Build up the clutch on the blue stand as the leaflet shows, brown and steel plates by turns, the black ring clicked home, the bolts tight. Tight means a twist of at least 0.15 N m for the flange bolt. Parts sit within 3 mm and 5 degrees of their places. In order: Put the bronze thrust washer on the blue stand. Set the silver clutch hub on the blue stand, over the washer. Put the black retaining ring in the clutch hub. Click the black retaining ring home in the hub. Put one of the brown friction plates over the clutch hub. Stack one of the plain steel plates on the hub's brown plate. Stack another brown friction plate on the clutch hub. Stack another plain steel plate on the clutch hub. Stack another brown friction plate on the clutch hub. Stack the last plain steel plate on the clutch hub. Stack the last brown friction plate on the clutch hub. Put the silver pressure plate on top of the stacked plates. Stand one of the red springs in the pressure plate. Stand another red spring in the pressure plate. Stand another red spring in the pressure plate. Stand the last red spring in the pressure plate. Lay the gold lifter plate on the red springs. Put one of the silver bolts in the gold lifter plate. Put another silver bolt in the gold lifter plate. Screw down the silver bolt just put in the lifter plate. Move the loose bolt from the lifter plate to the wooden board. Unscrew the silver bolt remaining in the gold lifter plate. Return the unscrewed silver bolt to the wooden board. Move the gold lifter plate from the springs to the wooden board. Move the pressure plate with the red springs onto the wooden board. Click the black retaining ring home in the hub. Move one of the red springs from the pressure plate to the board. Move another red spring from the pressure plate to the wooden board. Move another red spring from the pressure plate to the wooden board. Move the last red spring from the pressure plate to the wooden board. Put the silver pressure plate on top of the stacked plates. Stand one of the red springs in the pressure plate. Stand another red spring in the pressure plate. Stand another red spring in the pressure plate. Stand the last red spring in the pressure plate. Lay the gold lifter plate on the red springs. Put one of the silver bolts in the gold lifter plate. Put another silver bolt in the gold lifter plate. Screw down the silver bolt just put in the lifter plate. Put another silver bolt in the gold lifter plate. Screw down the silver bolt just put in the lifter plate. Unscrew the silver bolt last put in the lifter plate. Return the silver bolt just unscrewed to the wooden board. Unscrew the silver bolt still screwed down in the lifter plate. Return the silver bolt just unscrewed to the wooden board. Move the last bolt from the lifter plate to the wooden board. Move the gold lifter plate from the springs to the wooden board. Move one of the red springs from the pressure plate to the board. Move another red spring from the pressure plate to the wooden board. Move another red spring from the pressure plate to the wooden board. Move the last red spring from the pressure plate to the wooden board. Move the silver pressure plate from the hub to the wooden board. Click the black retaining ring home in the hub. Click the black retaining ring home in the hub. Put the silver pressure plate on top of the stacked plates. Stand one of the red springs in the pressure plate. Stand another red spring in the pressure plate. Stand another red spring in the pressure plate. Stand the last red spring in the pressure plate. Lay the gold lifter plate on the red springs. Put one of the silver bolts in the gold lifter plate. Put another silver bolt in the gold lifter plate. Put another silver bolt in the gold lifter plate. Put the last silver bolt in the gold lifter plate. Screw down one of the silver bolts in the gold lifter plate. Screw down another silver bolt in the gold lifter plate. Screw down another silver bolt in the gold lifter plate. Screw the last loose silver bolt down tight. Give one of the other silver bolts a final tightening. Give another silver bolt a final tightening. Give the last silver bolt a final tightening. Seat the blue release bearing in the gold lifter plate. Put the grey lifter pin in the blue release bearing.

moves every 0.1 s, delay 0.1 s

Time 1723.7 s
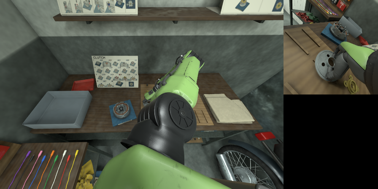C552 R519676363500600500404500472021t516522607i517570608m506545563r490543556e558564344 E434552

R500503500
hold
hold
hold
Rt500504499i501494498
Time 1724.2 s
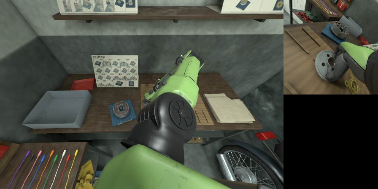C552 R519676363500600500404500472021t516522607i517570608m506545563r490543556e558564344 E434552

Rt500501500i500498500
Rt500499500i500501500
Rt500497500i500502500
Rt499496500i499503500
Rt498496500i499505500m500500501
Rt499497500i499505500m500499505r500498504
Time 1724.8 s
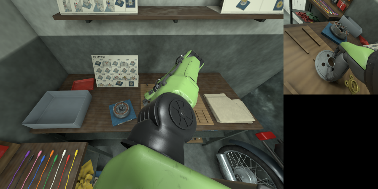C552 R519676363500600500404500472026t516518607i516573608m506545563r490543556e558564344 E434552

R500500499t501498500m500500506r500499505
Rm500500506r500499505
Rt501500500i500501500m500500505r500499505
Rm500499505r500499505
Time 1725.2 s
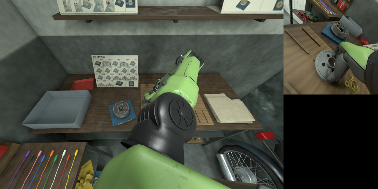C552 R519676363500600500404500472030t516516607i516577608m506545569r490542561e558564344 E434552

Rr500499504
Ri500501500
Rm500500501
hold
R500499500i500501500
R500495500498497500500
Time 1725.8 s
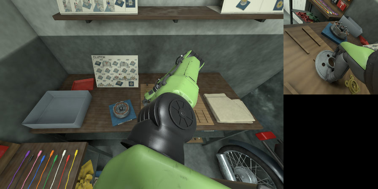C552 R519676363500600500404500472030t516516607i516578608m506544574r490541566e558564344 E434552

R500489501495494501500i500499500
R500485501493493502500
R500483501493493503500
R500485501494494502500
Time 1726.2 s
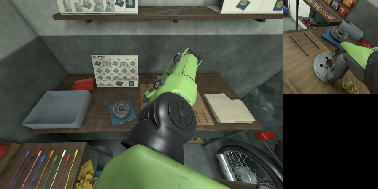C552 R519671363498600492407496464029t516516607i516577608m506544574r490541566e556563345 E434552

R500488500495496502500
R500492500496497501500
R500495500
hold
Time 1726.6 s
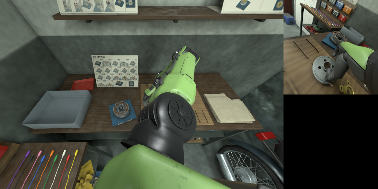C552 R519666363497599485409491459029t516516607i516577608m506544574r490541566e553561347 E434552

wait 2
Rt500500501i499501502
Rt502495509i499508511
Rt501485515i498518516
Rt500477514i500524512
Rt498477507i501518505
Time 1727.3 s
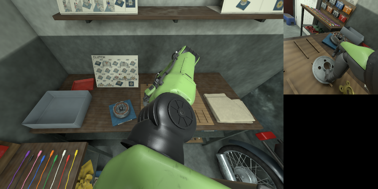C552 R519666363497599485409491459040t517511616i514587619m506544574r490541566e553561347 E434552

Rt500486502
Rt499494500i501503500
hold
Rt499501500i500499500
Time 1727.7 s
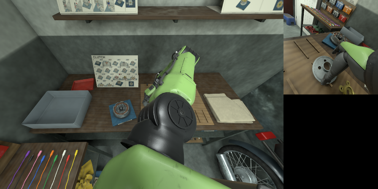C552 R519666363497599485409491459071t516488623i515605624m506544574r490541566e553561347 E434552

R494496502500500501500t499509501i499492501
R484491506499499501500t499516501i499488501
R473487509499499500500t500515501i500490500
R463484510499499499500t500512500
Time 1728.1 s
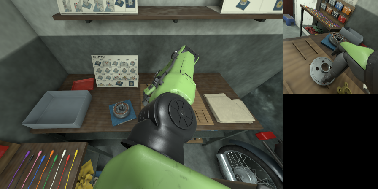C552 R516664364496599484409490459058t515497624i515596627m506544574r490541566e551560348 E434552

R456483507500499499500t500512500i500492499
R452485502502499500500t500513500i500489500
R451488496503500500500t500512500i500488500
R452489491504501500500t500510500i500488500
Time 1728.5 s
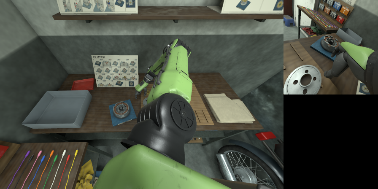C552 R498658367497599485410491457036t515513625i515584625m506544574r490541566e542555352 E434552

R452489487504501500500t500504500
R453488484504502500500t500502499
R455487479504502499500t500501500i500496500
R459487474505502499500t500500499i500498500
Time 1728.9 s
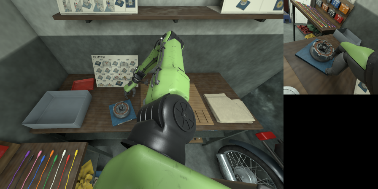C552 R478653362498600491409495459022t515521624i515573626m506544574r490541566e533549354 E434552

R467489469505502499500t500505500i500494499m500500499r500500499
R478494466503502500500t500503500i500498500m500500501r500500501
R489498469502501501500i500496499m500499500r501500500
R496501476502501501500t501506499i501492499m500500498r500500498
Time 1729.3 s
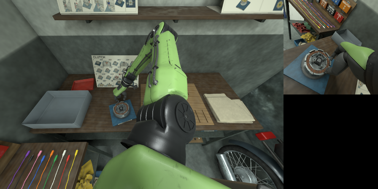C552 R463649350500600497408499461017t515524624i515569625m506544573r490541565e526542355 E434552

R500503485502501501500t500499500i499500500m500500501r500499500
R501503491m500500501r500500501
R501501495i499505501
hold
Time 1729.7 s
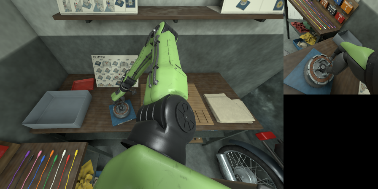C552 R462649342499600500407499462015t515526624i515567625m506543574r490540565e526542355 E434552

hold
hold
R500501500
R500505500e499505500
R500511500e499511500
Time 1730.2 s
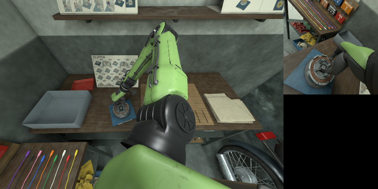C552 R463649342499600500408499462017t515524624i515569626m506543574r490541566e526542355 E434552

R500514500e499513500
R499511500e499510500
hold
hold
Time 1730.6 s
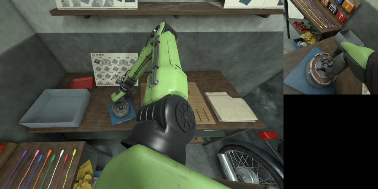C552 R462649342499600500408499462017t515524624i515569626m506543574r490541566e526542355 E434552

hold
hold
hold
hold
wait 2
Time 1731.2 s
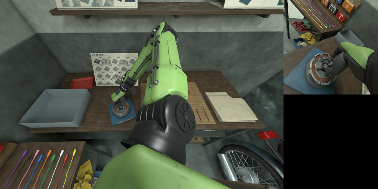C552 R462649342499600500408499462017t515524624i515569626m506543574r490541566e526542355 E434552

hold
hold
R501499499500498500500t500496500i500504500
R501499499499496500500
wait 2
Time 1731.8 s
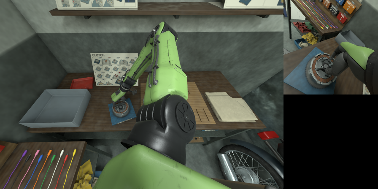C552 R463649342499600499409499459022t515521624i515573626m506543574r490541566e526542355 E434552

Ri500501500
hold
R501500500
R501505500e500505500
R500512500e500512500
R499517500e499517500
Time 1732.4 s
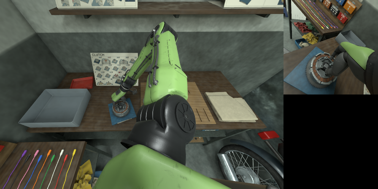C552 R463649342499600499409499459023t515520624i515574626m506543574r490541566e526542355 E434552

R499516500e499516500
R499509499e499509500
R500502499
hold
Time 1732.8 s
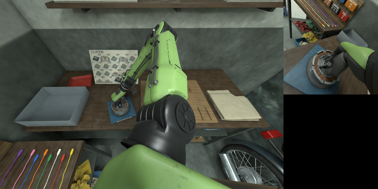C552 R463649342499600499409499459023t515520624i515574626m506543574r490541566e526542355 E434552

hold
hold
hold
R500501500
hold
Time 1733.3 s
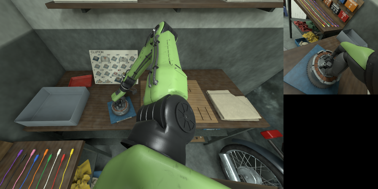C552 R463649342499600499409499459023t515520624i515574626m506543574r490541566e526542355 E434552

R500502500
R500502500
hold
hold
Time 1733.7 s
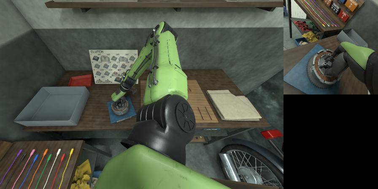C552 R463649342499600499409499459023t515520624i515574626m506543574r490541566e526542355 E434552

R500500499i500498500
Rt500504501i500494500
hold
Rt500505500i500495500
Ri500497499
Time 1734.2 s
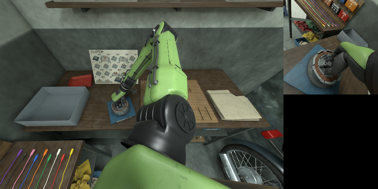C552 R463649342499600499409499459019t515523625i515570626m506543574r490541566e526542355 E434552

Rt500507498i500492498m500500498r500500498
Rt501509498i501490498m500500497r500500497
Rm500500497
Rm500500497r500500497
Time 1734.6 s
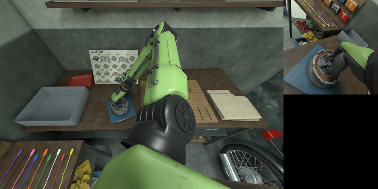C552 R463649342499600499409499459015t515526624i515567625m506543573r490541565e526542355 E434552

Ri501491498m500500497r500500497
Rm500500497
Rm500500497r500500497
hold
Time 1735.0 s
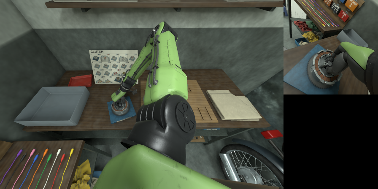C552 R463649342499600499409499459014t515526624i515567626m506543569r490541561e526542355 E434552

R500498500m500500497r500501497
R500497500
hold
Ri501492498m500501498r500501498
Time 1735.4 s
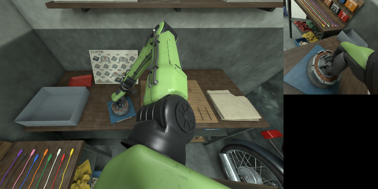C552 R463649342499600499409499459014t515526624i515567626m506543565r490541558e526542355 E434552

hold
Rt500507499
hold
Ri501491498
